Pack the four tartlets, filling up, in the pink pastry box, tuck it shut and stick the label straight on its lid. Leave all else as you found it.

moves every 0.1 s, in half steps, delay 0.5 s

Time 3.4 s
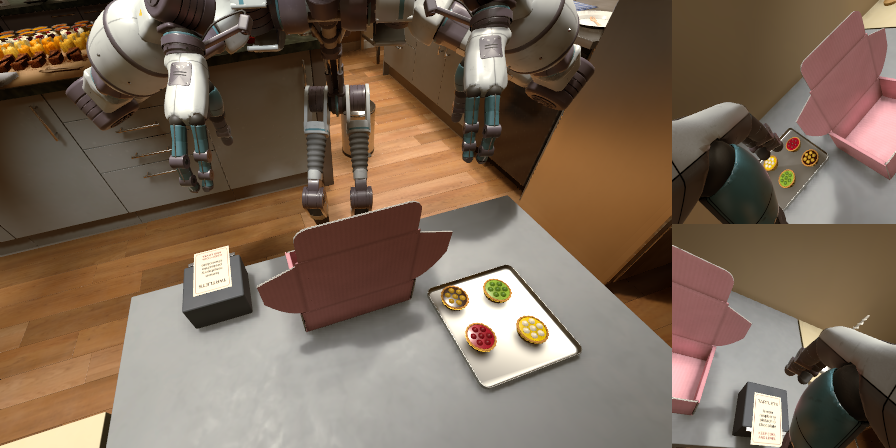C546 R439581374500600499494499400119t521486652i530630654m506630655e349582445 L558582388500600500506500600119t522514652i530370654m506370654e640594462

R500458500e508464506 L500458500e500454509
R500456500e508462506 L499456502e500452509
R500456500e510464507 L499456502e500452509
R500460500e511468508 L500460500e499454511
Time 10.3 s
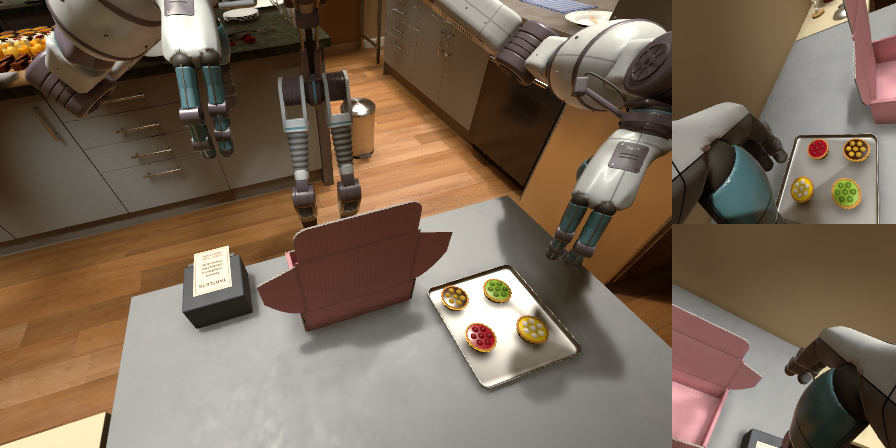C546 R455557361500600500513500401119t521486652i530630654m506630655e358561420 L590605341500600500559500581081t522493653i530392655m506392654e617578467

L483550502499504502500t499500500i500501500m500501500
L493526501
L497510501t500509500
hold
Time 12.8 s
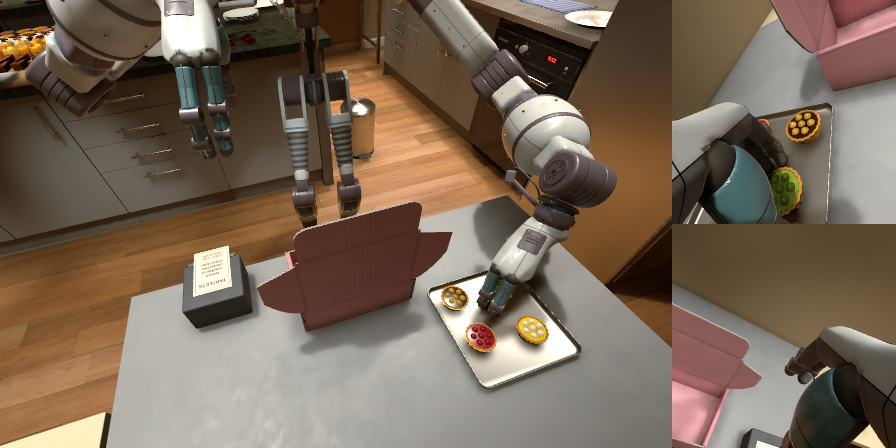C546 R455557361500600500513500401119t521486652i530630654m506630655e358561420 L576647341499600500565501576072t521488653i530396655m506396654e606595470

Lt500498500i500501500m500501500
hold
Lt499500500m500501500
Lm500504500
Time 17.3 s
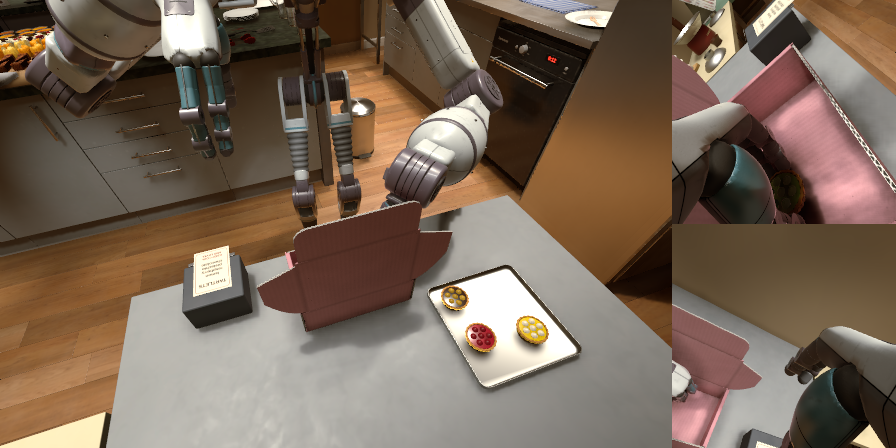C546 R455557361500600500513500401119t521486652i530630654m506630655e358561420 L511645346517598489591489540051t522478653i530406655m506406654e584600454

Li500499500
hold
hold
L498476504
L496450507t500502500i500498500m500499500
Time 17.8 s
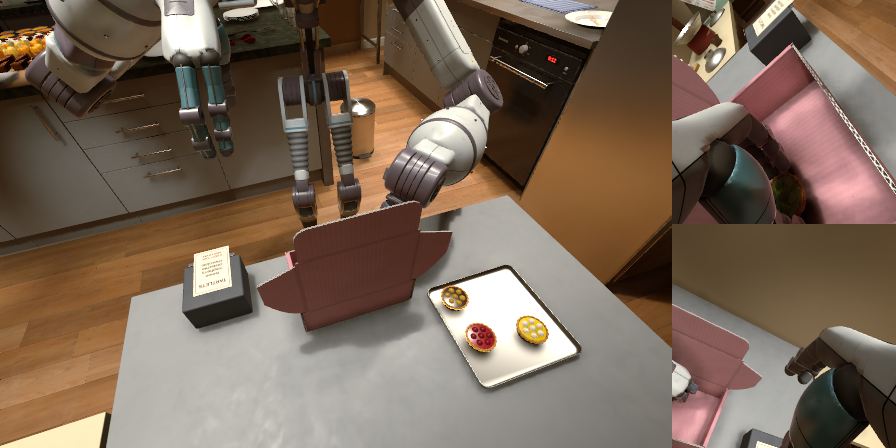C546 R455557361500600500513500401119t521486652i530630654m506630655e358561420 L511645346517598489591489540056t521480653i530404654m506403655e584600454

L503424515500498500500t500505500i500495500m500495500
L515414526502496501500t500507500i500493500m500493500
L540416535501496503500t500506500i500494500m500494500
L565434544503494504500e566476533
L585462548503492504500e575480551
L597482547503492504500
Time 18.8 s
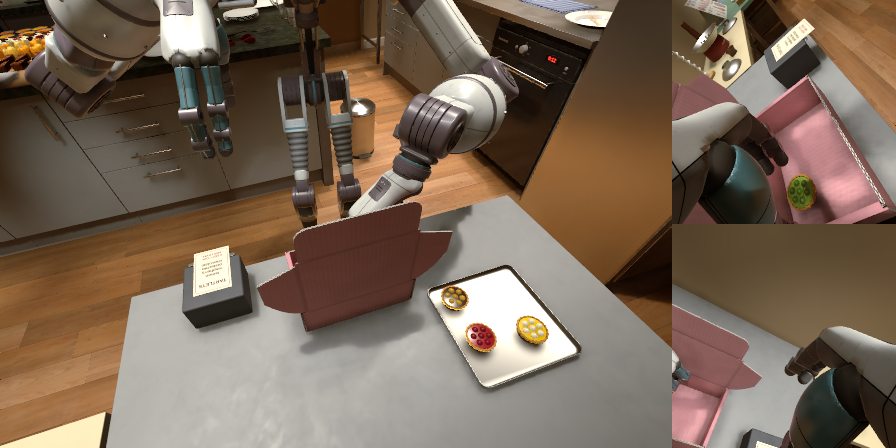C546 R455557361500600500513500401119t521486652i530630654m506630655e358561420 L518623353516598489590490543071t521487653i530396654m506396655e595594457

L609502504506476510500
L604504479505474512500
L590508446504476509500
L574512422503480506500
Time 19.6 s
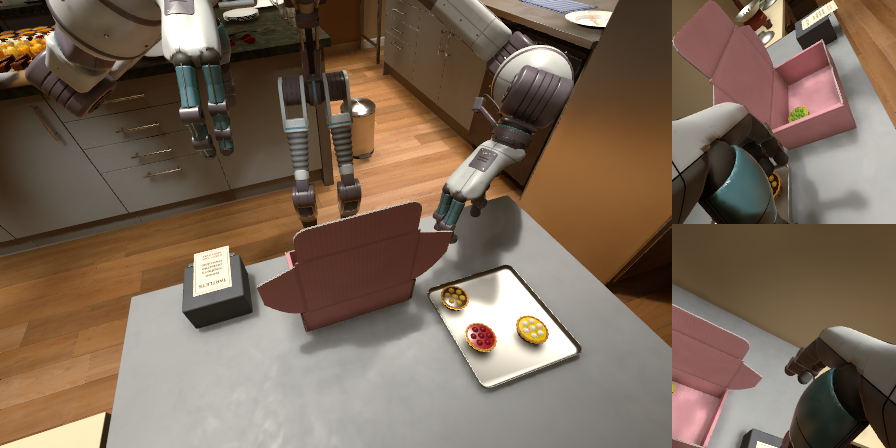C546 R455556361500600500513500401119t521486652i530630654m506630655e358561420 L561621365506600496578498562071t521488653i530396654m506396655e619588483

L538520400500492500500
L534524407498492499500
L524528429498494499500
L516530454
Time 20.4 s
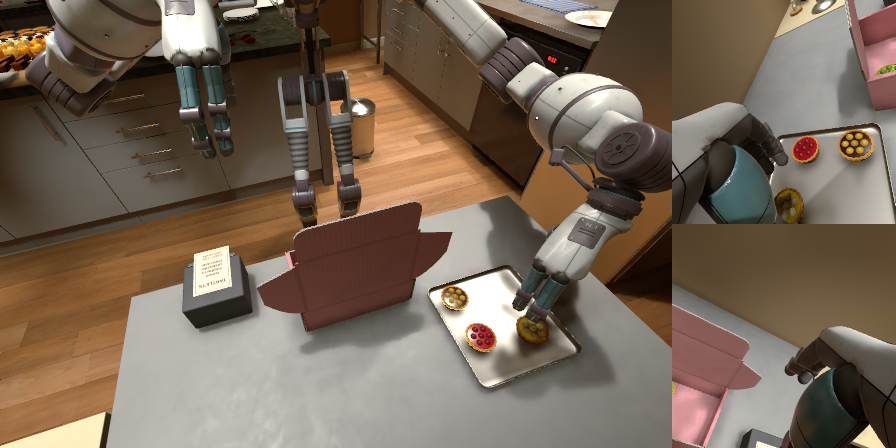C546 R455557361500600500513500401119t521486652i530630654m506630655e358561420 L583628326499600501566500575072t521488653i530396654m506396655e602583454

L498520499
L498540499
L498550499
L500542500
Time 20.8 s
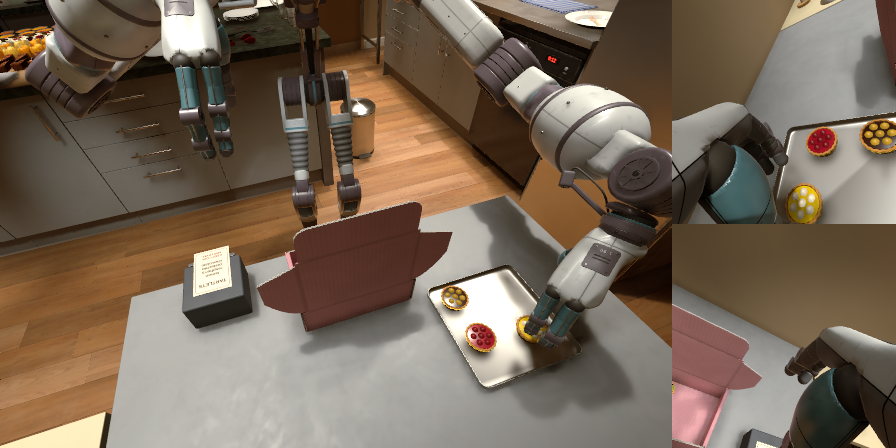C546 R455557361500600500513500401119t521486652i530630654m506630655e358561420 L585632320499600500566501576072t521488653i530396654m506396655e598581448

L498538499
L500536500
L500522500
hold
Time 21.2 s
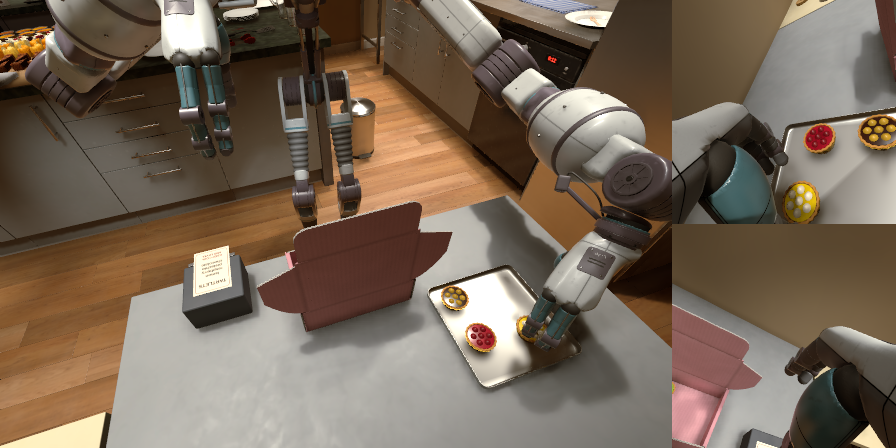C546 R455557361500600500513500401119t521486652i530630654m506630655e358561420 L585636320499600500565501576072t521488653i530396654m506396655e597583448

hold
Lt500496500i500502500m500502500
Lt500493500i500505500m500505500
Lt500490500i500509500m500509500
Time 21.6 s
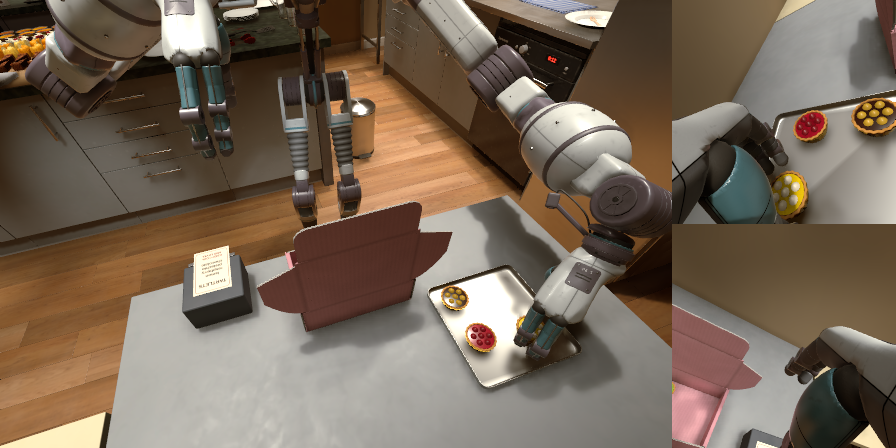C546 R455557361500600500513500401119t521486652i530630654m506630655e358561420 L585645320499600500566501576072t521488653i530396654m506396655e594585448

Lt500490500i500511500m500511500
Lt500499500i500501500m500501500
Lt500498500i500501500m500500499
L499496502t500497500i500501500m500499500
L495478509i500503500m500502500
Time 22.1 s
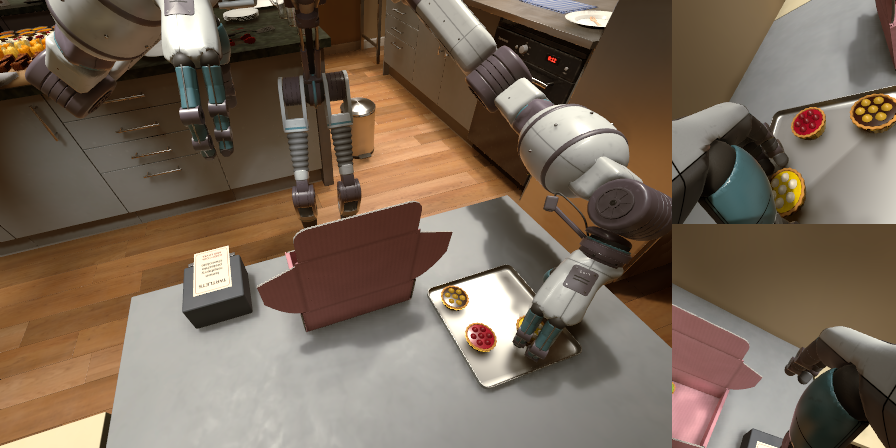C546 R455557361500600500513500401119t521486652i530630654m506630655e358561420 L585646320499600500565501576067t521485653i530398654m506398655e594585448

L490458519
L479444543t500498500i500503500m500502500e547504548
L466444568t500498500m500502500
L457452588t500499500i500503500m500503500
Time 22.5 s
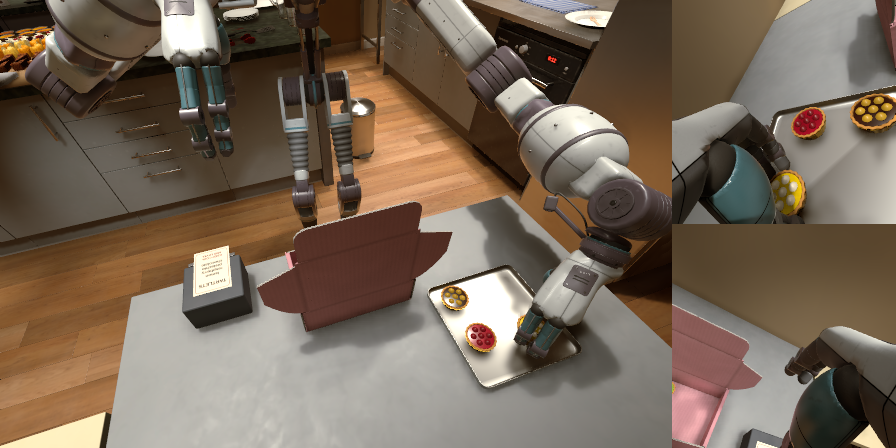C546 R455557361500600500513500401119t521486652i530630654m506630655e358561420 L585646320499600500565501576055t521479653i530404655m506404654e594585448

L451464596501500503500t500498500i500501500m500501500
L449472600t500497500i500502500m500501500
L447476599t500501500i500501500m500501500
L444476597i501500500
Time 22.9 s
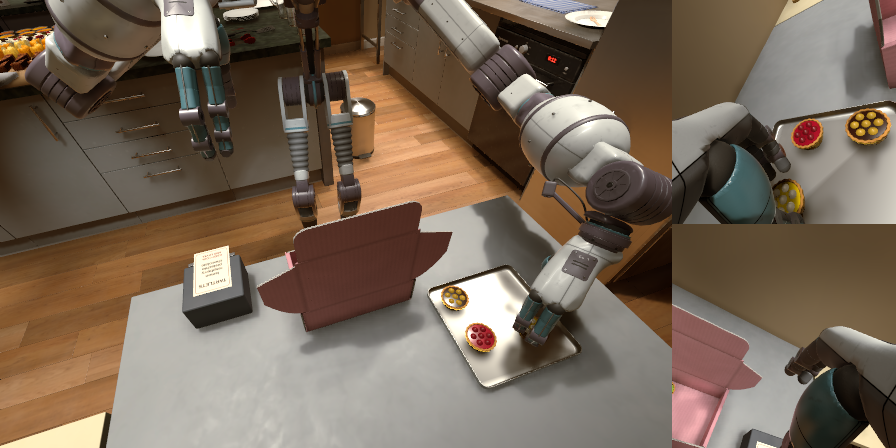C546 R455557361500600500513500401119t521486652i530630654m506630655e358561420 L583638324500600500565500576049t521475653i530407655m506406654e599586454

L437476593t500502500i500499500
L424474582502504501500
L413472565504508497500
L401474537507514490500
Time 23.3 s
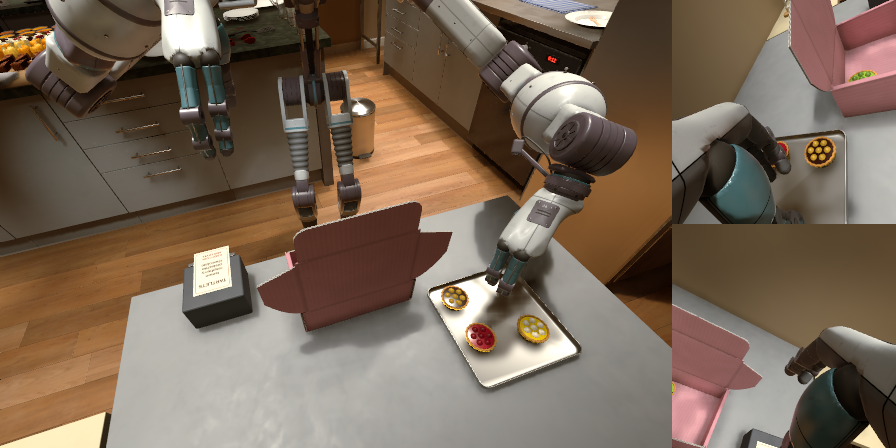C546 R455557361500600500513500401119t521486652i530630654m506630655e358561420 L573629344501600499565500576044t521473653i530409655m506408654e611590471

L390476511509520484500
L385480490508522486500
L385484482507518488500
L386488475506514489500
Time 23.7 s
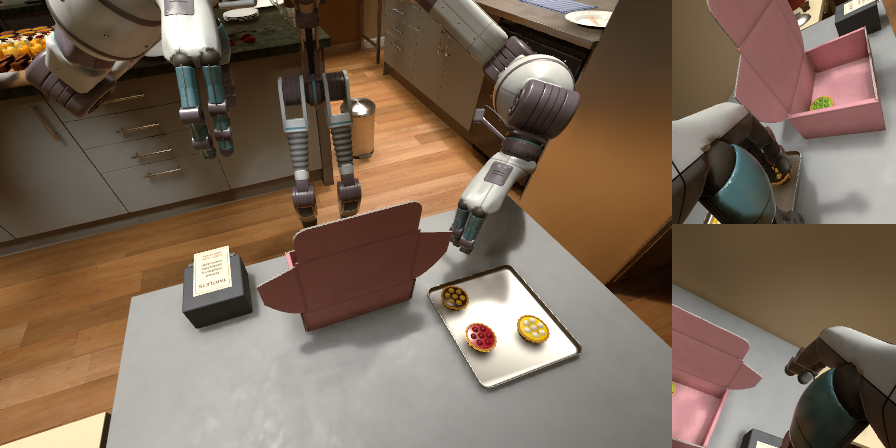C546 R455557361500600500513500401119t521486652i530630654m506630655e358561420 L560624363501600499566500575045t521475653i530409655m506409654e617591484

L388492472504510493500e431500418
L393500470503508495500
L401510472502506496500
L423520479499504497500
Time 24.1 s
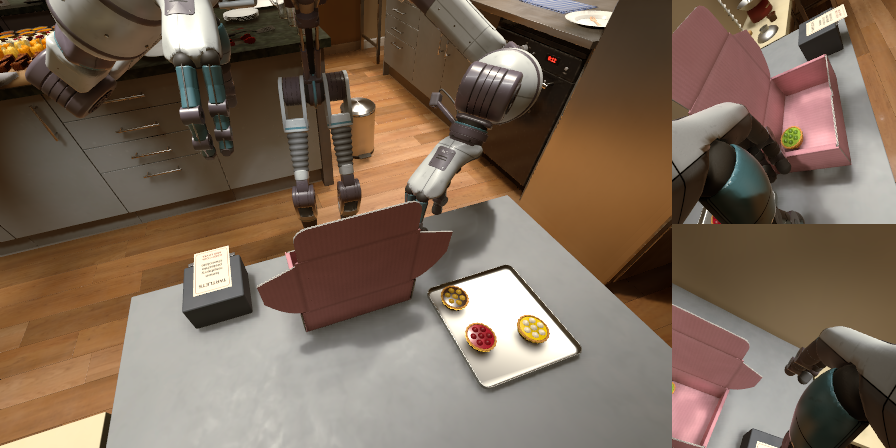C546 R455557361500600500513500401119t521486652i530630654m506630655e358561420 L538619368510599502574491566045t521475653i530409655m506409654e610592473

L450528487499504497500
L479520493
hold
hold
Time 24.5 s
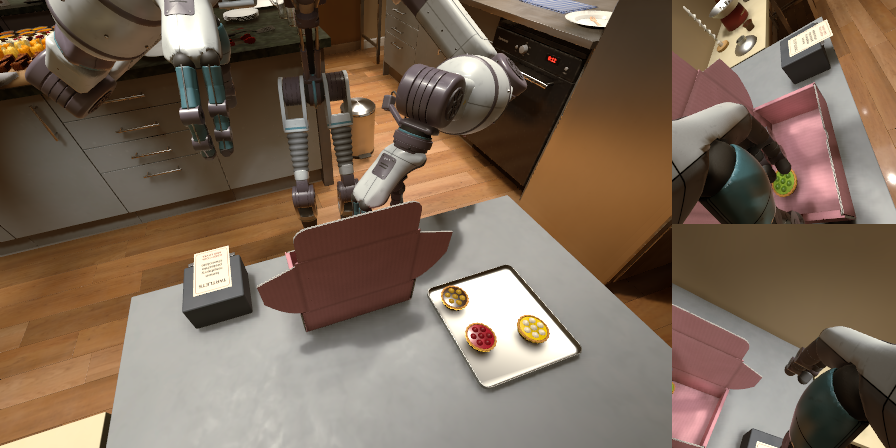C546 R455557361500600500513500401119t521486652i530630654m506630655e358561420 L515617362517598505579483559045t521475653i530409655m506409654e595592456

hold
L500500500t500502500i500498500m500498500
L500498500t500505500i500495500m500495500
Lt500509500i500492500m500492500
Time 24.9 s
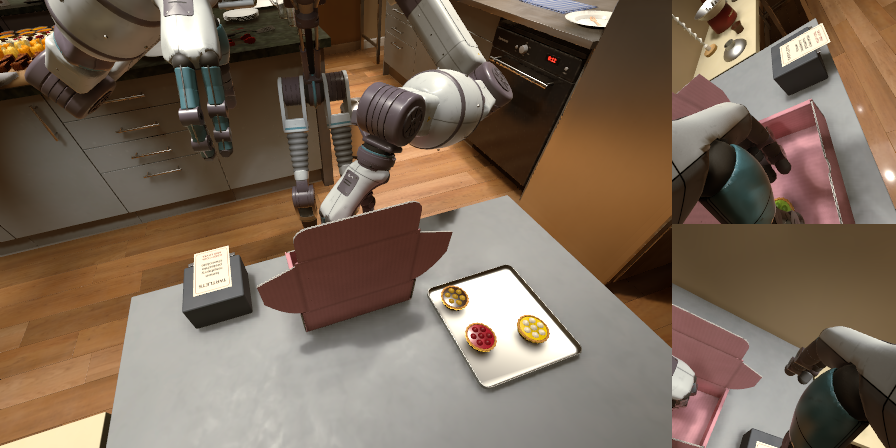C546 R455557361500600500513500401119t521486652i530630654m506630655e358561420 L503622359519598505580481557045t521475653i530409655m506409654e586594450

L500498500t500511500i500490500m500490500
Lt500509500i500491500m500491500
hold
hold
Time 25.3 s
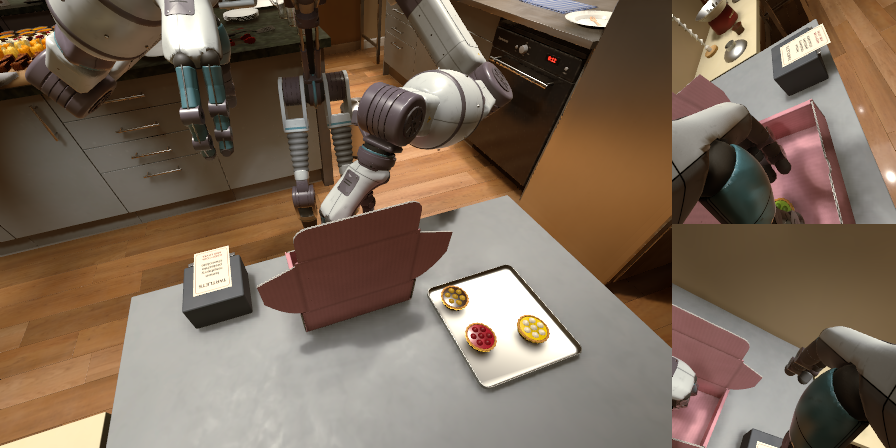C546 R455557361500600500513500401119t521486652i530630654m506630655e358561420 L503622359519598505580482557046t521475653i530409655m506409654e586594450

L523500508498496504500
L550500518498490508500
L576500527495484513500
L592500531494482515500
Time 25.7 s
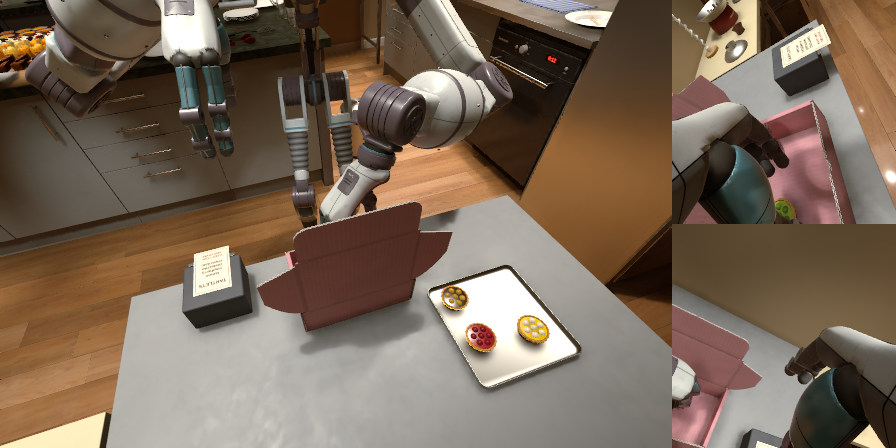C546 R455557361500600500513500401119t521486652i530630654m506630655e358561420 L503621359519598505580482557067t521486653i530398655m506398654e586594450

L605502533494480515500
L608502531496480516500
L608502526497482514500
L607504521496486512500
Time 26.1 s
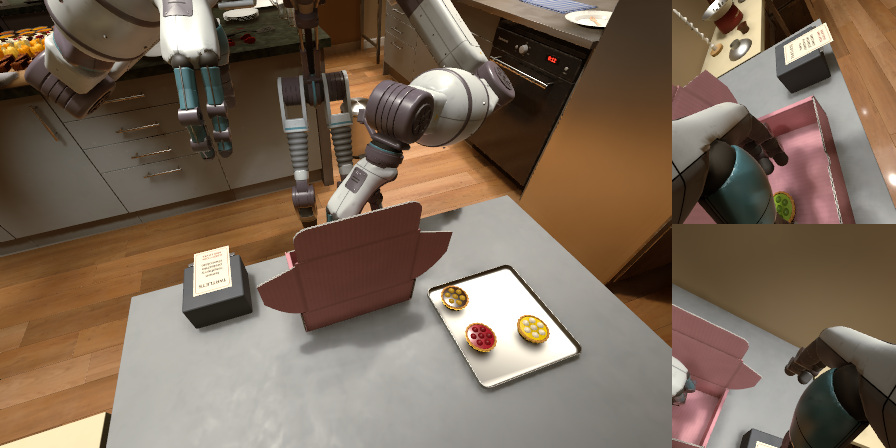C546 R455557361500600500513500401119t521486652i530630654m506630655e358561420 L508622360516599504578484560071t521488653i530396655m506396654e590595454

L608504515
L607504503
L602504475
L591506449502502496500
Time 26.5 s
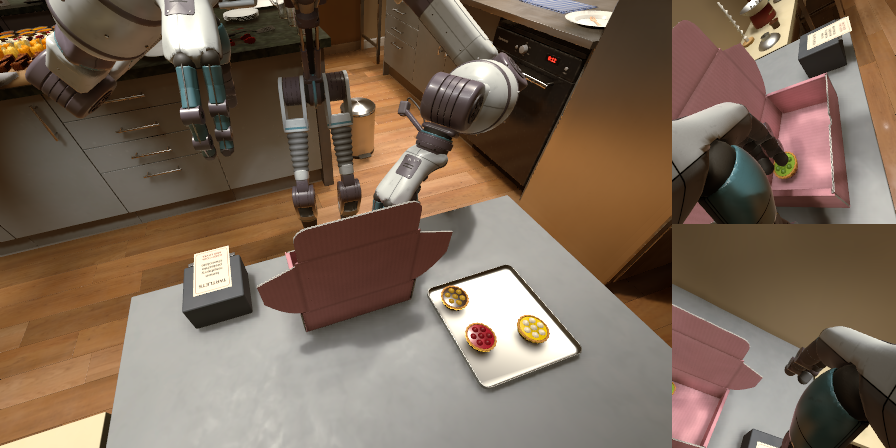C546 R455557361500600500513500401119t521486652i530630654m506630655e358561420 L529622367505600502570496571072t521488653i530396655m506396654e606596473

L575506427503504495500
L564508414503504495500
L556510408
L552510403499500497500
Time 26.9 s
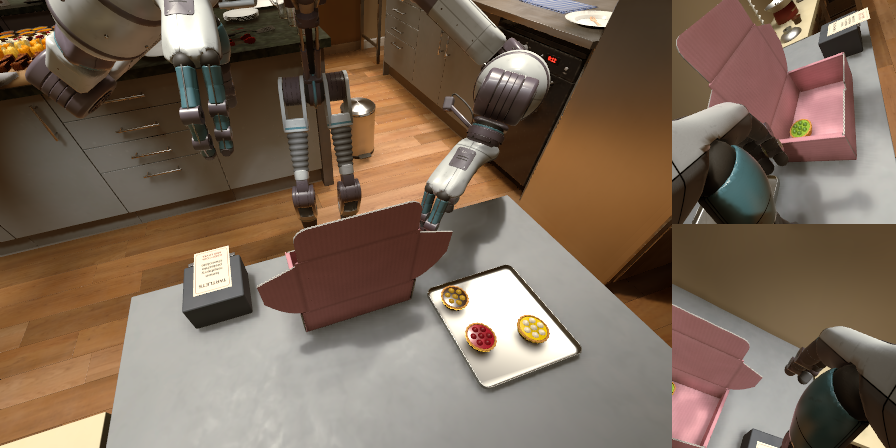C546 R455556361500600500513500401119t521486652i530630654m506630655e358561420 L551622370499600499566501575072t521488653i530396655m506396654e618592487

L549510404498498499500
L547512403498496499500
L544516406498496499500
L538520412496496500500
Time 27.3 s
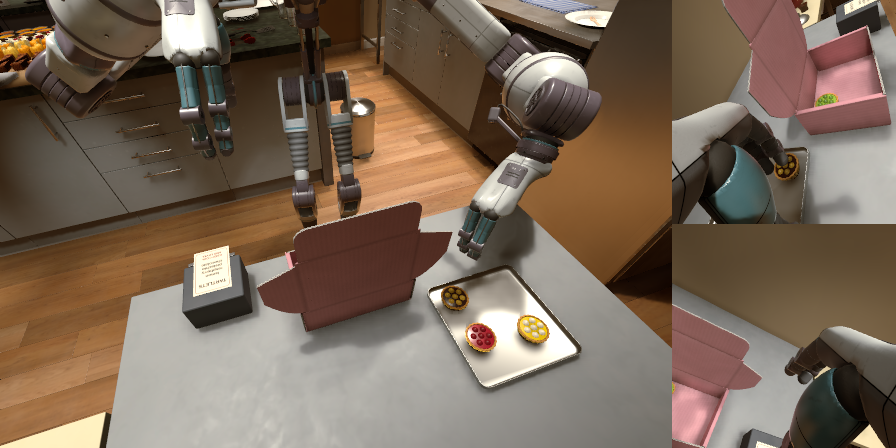C546 R455557361500600500513500401119t521486652i530630654m506630655e358561420 L568623356501600501568499574072t521488653i530396655m506396654e616588479

L529526434
L518530458
L509520480499498497500
hold
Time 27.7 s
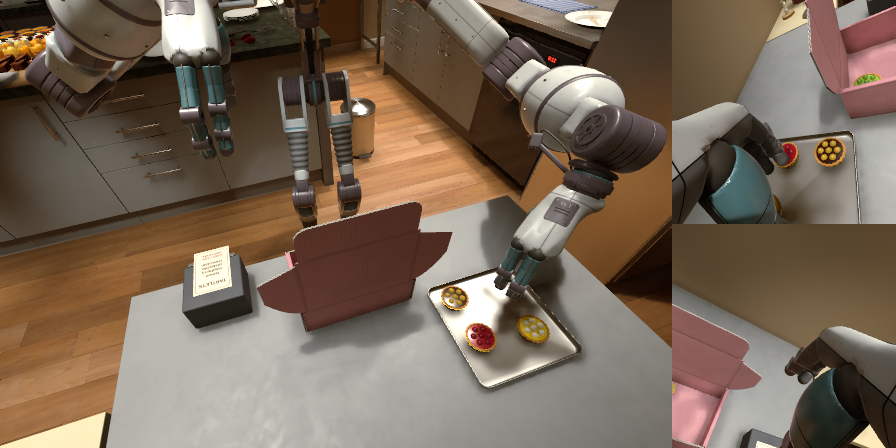C546 R455557361500600500513500401119t521486652i530630654m506630655e358561420 L579626336500600501567499574072t521488653i530396655m506396654e608585462

hold
hold
L500520500
L498540499
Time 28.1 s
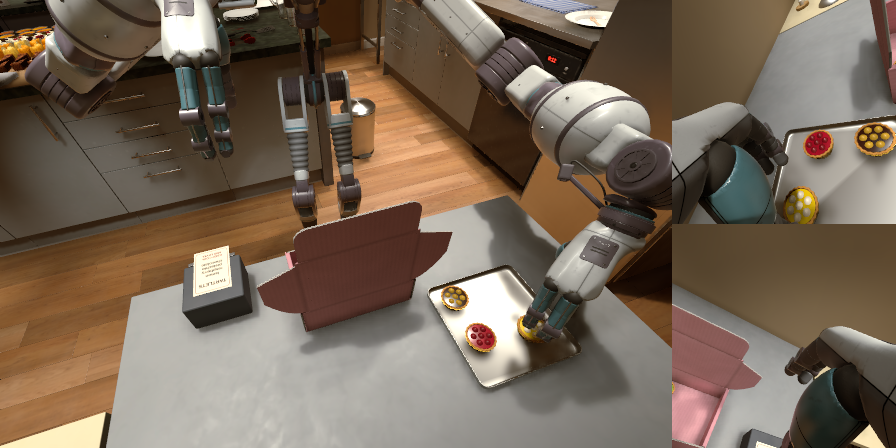C546 R455557361500600500513500401119t521486652i530630654m506630655e358561420 L585631321499600500566501575072t521488653i530396655m506396654e599582450

L498550499
L501544498
L500538500
L499536502
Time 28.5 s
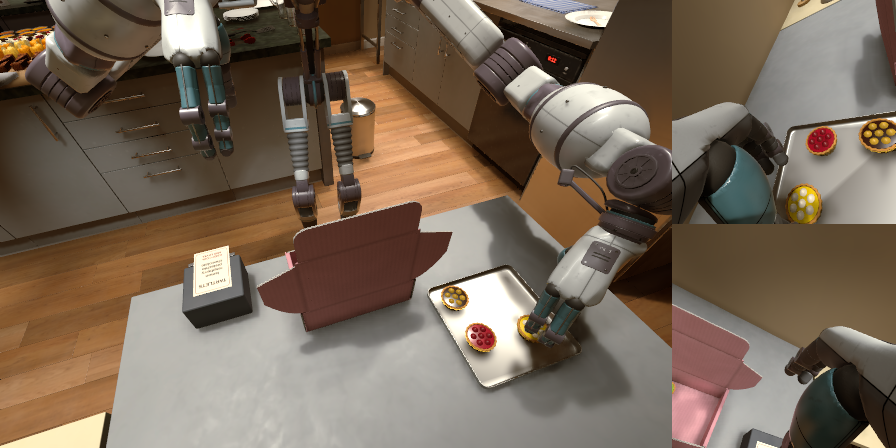C546 R455557361500600500513500401119t521486652i530630654m506630655e358561420 L586632321499600500565500576072t521488653i530396655m506396654e598581449

L500522500
hold
hold
Lt500496500i500502500m500502500
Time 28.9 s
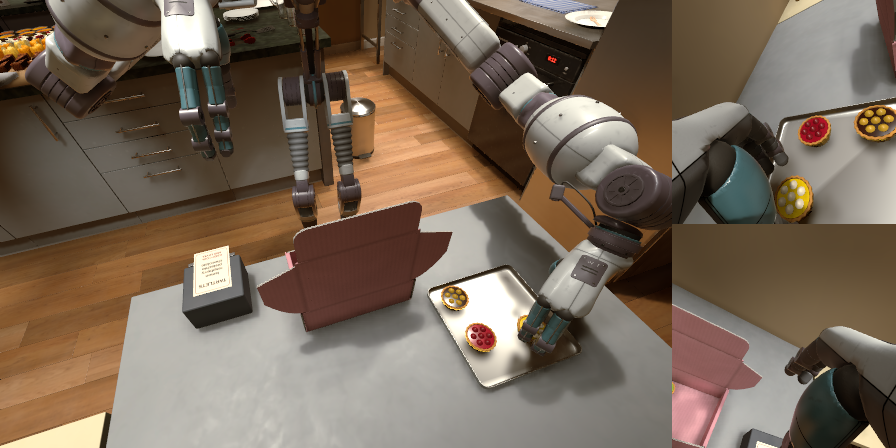C546 R455557361500600500513500401119t521486652i530630654m506630655e358561420 L585641320499600500565500576072t521488653i530396655m506396654e596584449

Lt500492500i500505500m500505500
Lt500489500i500509500m500508500
Lt500490500i500510500m500510500
Lt500497500i500505500m500505500
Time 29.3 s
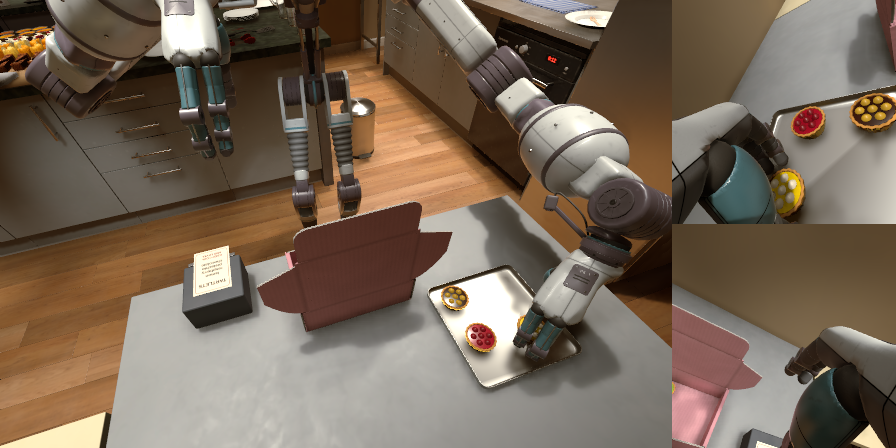C546 R455557361500600500513500401119t521486652i530630654m506630655e358561420 L585646320499600500565500576072t521488653i530396655m506396654e594585448

Lt500498500i500505500m500505500
Lt500500499i500501500m500499500
Lt500498500i500502500m500500499
L499496502t500496500i500502500m500501500
L495478509
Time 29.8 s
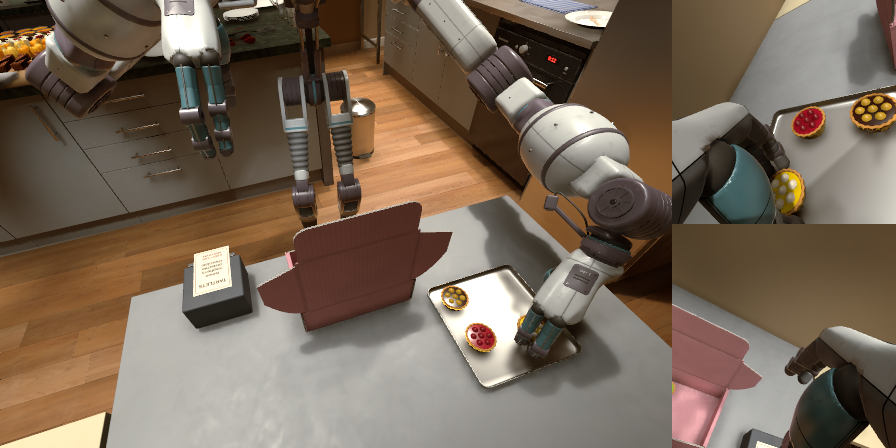C546 R455557361500600500513500401119t521486652i530630654m506630655e358561420 L585646320500600500565500576054t521478653i530404655m506403654e594585448

L490458519i500503499e530496525
L477444542500502500500t501496499i500504499m500502500
L466442568
L457452588i500503500
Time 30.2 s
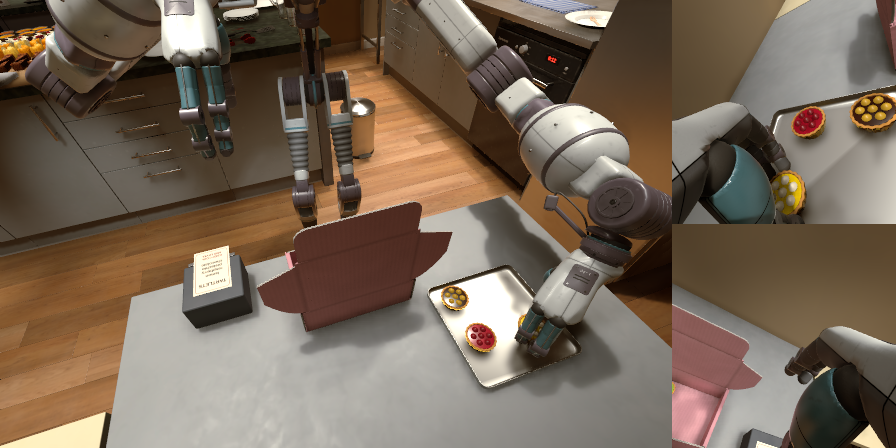C546 R455557361500600500513500401119t521486652i530630654m506630655e358561420 L585646320500600500565500576051t521478653i530406655m506406654e594585448

L453462597
L449470600502502501500
L447474599502504501500
L442476596502504501500
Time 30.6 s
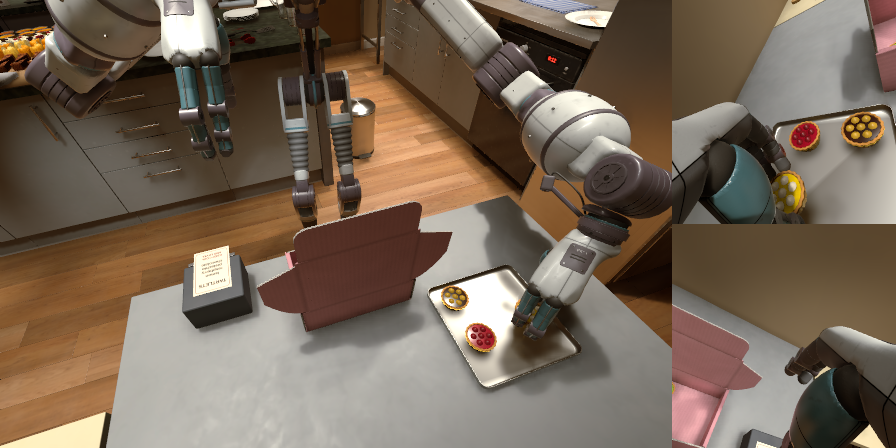C546 R455557361500600500513500401119t521486652i530630654m506630655e358561420 L582636327500600500566500576050t521477653i530407654m506407655e600585454

L436476590504504500500
L423474579504506497500
L411472564504508497500
L399474536505510496500
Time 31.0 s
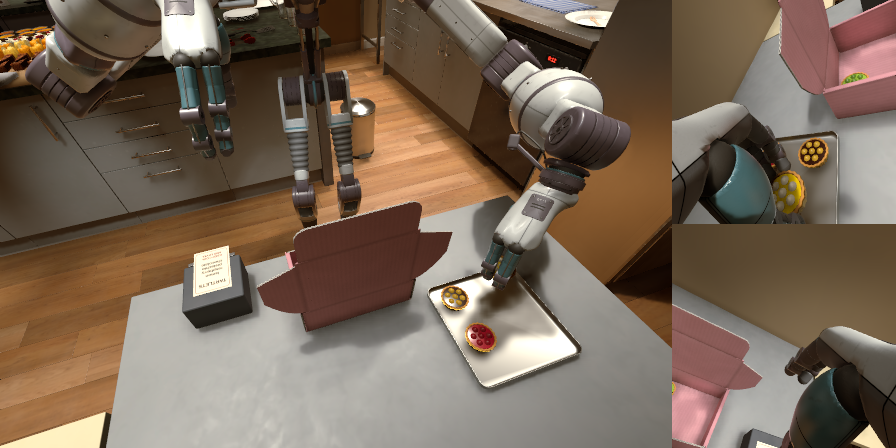C546 R455557361500600500513500401119t521486652i530630654m506630655e358561420 L572628347502600499566499575050t522477653i530407655m506407655e611589471

L392476510506510494500
L388480490505510491500
L386484480505512491500e444504418
L386488475504512493500
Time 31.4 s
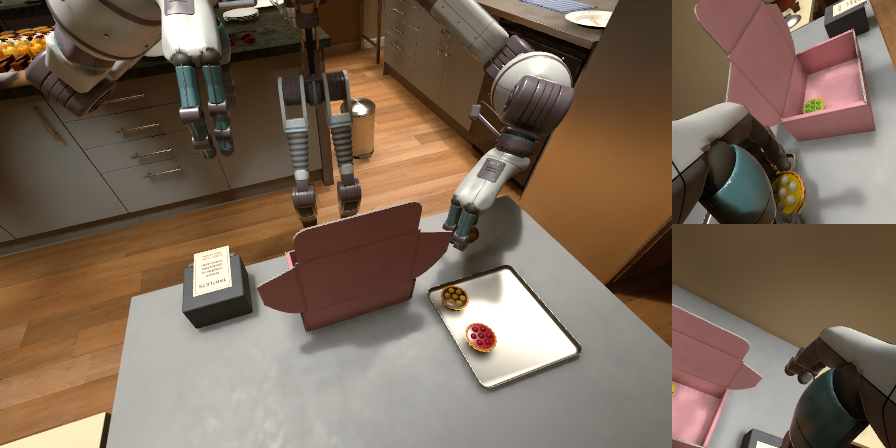C546 R455556361500600500513500401119t521486652i530630654m506630655e358561420 L558623365504600500569497573050t522477653i530407655m506407655e617590483

L388494472504512493500
L392502474502512492500
L399508473502510492500t499496500
L423518479501508494500
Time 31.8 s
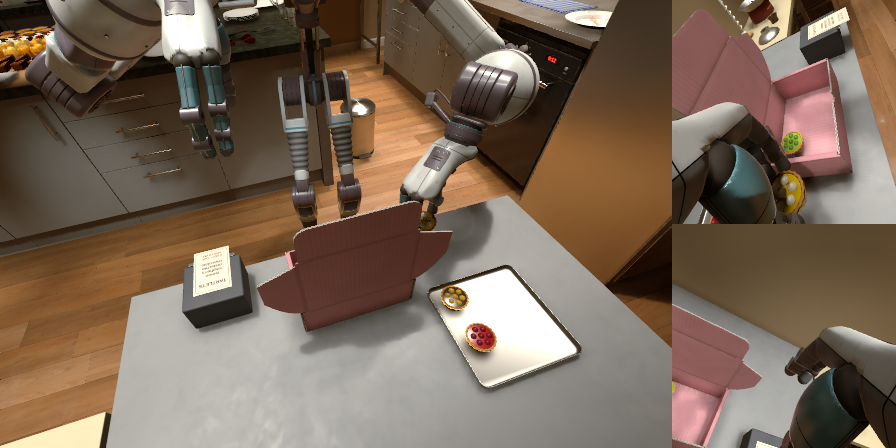C546 R455557361500600500513500401119t521486652i530630654m506630655e358561420 L536618367510600503573491567050t522477653i530407655m506407655e611592474

L450526487502506496500
L478520495
hold
hold
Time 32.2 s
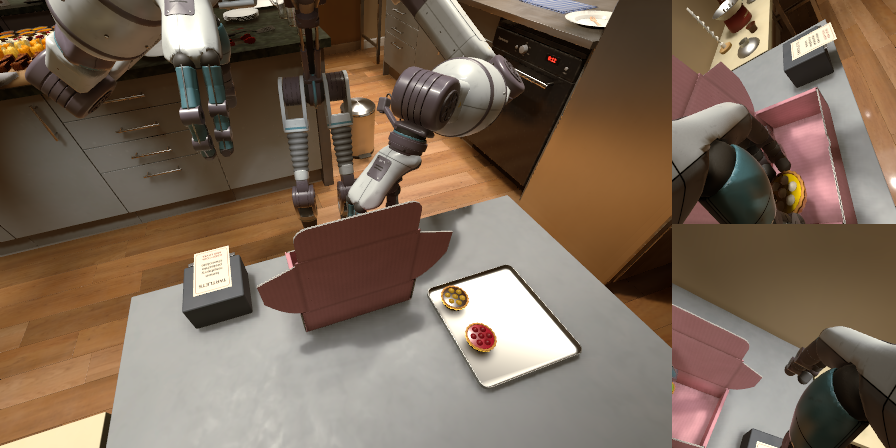C546 R455557361500600500513500401119t521486652i530630654m506630655e358561420 L513618361516599504578485560050t522477653i530407655m506407655e596593457

hold
L504522500498496499500
L510546503496494498500
L515568506498494499500
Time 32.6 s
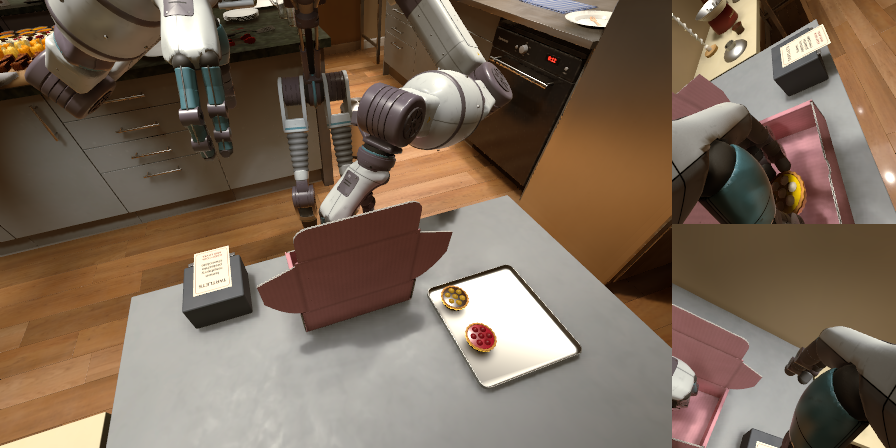C546 R455557361500600500513500401119t521486652i530630654m506630655e358561420 L503622359519598505580482557050t521477653i530407655m506407655e586594450

L516570504498496499500
L514568503
L512556504
L508542502
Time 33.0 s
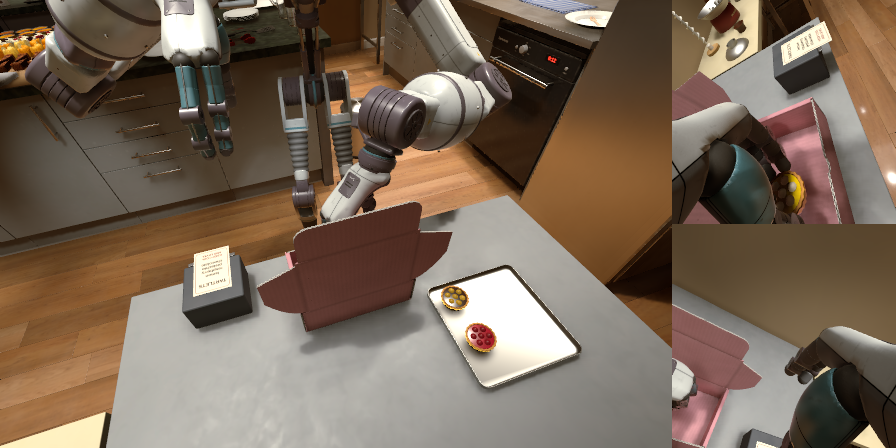C546 R455557361500600500513500401119t521486652i530630654m506630655e358561420 L504625359519598505579482559050t521477653i530407655m506407655e587595451

L506530501t501497500i500502500
L504516502t500499500i500501500m500501500
Lt500501500i500499500m500499500
hold
